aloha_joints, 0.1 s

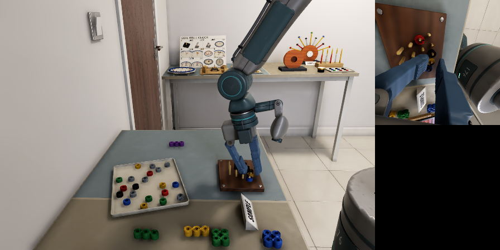R joints 16 23 126 -3 46 -98, 375 -112 38, -25 3 -97, -96 10 25, 21. Torso joints 72. Base. Camera 426 544 432, 19 -91 -38, -98 -19 -3
[0.285, 0.398, 2.194, -0.060, 0.801, -1.708, 0.23, 0.072, 0.000, 0.000, 0.000]

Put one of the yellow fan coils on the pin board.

[0.284, 0.372, 2.180, -0.058, 0.841, -1.715, 0.29, 0.072, 0.000, 0.000, 0.000]
